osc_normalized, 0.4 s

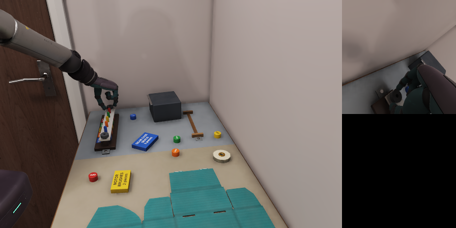R 196 585 59, 2 3 -100, 69 72 4, 16, tips 15 25 124, 15 69 125, 7 44 66, -10 41 57, -22 40 52. Base. Camera 605 -289 483, -16 88 -45, 99 17 -3

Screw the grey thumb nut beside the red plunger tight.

[0.001, -0.001, 0.012, -0.004, 0.000, 0.458, 0.63, -0.001, -0.002, 0.006, 0.000, 0.000, 0.000, -0.006, 0.002, 0.028, 0.000, -0.001, 0.019, -0.001, 0.000, 0.016, 0.000, 0.000, 0.000]
